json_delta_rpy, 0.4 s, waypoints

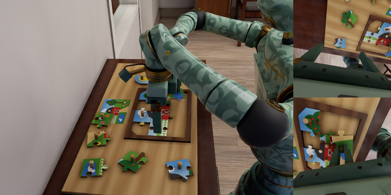R 453 -60 1008, -1 -1 -100, -91 -41 1, 13. L 475 286 1151, 0 0 -100, 0 -100 0, 110. Base. Camera 399 927 1655, 14 -81 -57, -99 -14 -5

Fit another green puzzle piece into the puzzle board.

{"right": {"position": {"x": -13.8, "y": 86.8, "z": -7.7}, "rotation": {"roll": 0.3, "pitch": -0.4, "yaw": -13.5}, "grip": 0.00}, "left": {"position": {"x": -0.3, "y": 0.1, "z": 0.0}, "rotation": {"roll": -0.1, "pitch": 0.0, "yaw": 0.0}}, "base": {"forward": 0.0, "left": 0.1, "turn_left": 0.0}}
